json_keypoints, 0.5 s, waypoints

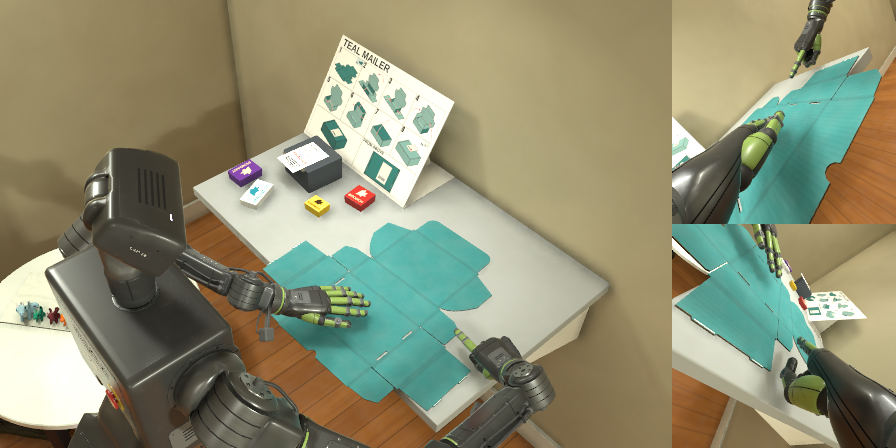R 590 -271 807, 35 12 -93, 17 97 19, 0, tips 32 83 87, 27 146 94, 5 40 64, -9 37 58, -21 38 55. L 405 39 793, 28 -14 -95, -84 44 -32, 28, tips 55 -104 74, 26 -141 100, 4 -153 102, -17 -144 98, -40 -123 86. Base. Camera -168 -710 2047, 45 55 -70, 77 -64 -1
{"right": {"points": [548.9, -285.9, 918.8, 588.7, -280.9, 805.3, 592.1, -261.6, 809.1], "thumb": [31.6, 83.2, 87.3], "index": [26.8, 146.2, 93.8], "middle": [5.5, 39.9, 63.6], "ring": [-9.5, 37.4, 58.2], "little": [-20.9, 37.8, 54.7]}, "left": {"points": [370.5, 55.6, 907.3, 384.2, 49.2, 785.8, 424.8, 27.9, 801.1], "thumb": [55.1, -103.6, 74.3], "index": [26.2, -141.0, 100.2], "middle": [4.3, -152.9, 102.3], "ring": [-17.4, -144.4, 97.6], "little": [-39.7, -122.9, 85.6]}, "base": [0.0, 0.0, 0.000]}

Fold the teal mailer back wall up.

{"right": {"points": [561.8, -290.0, 910.5, 611.6, -274.6, 802.0, 612.6, -255.2, 807.0], "thumb": [32.1, 83.1, 87.5], "index": [26.8, 143.9, 96.4], "middle": [5.5, 39.9, 64.0], "ring": [-9.5, 37.4, 58.7], "little": [-20.3, 38.1, 54.3]}, "left": {"points": [361.4, 50.9, 871.6, 389.6, 37.1, 753.2, 427.9, 16.4, 774.7], "thumb": [55.8, -103.7, 74.7], "index": [26.8, -143.1, 97.3], "middle": [4.1, -152.9, 102.3], "ring": [-17.3, -144.4, 97.5], "little": [-40.2, -124.0, 83.5]}, "base": [-0.2, 0.0, 0.000]}
